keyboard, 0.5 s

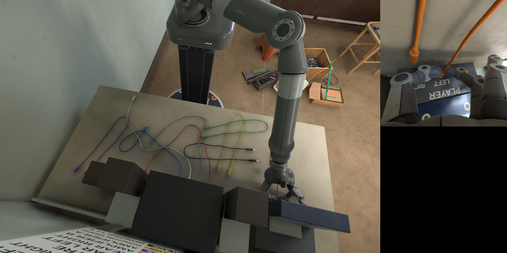R 384 842 41, 11 70 -70, 98 -20 -4, 3, tips 0 -16 158, 30 107 171, 0 11 159, -30 98 175. Base. Camera 863, 0 90 43, 100 0 0

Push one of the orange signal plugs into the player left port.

> a2 r2 s7 x3
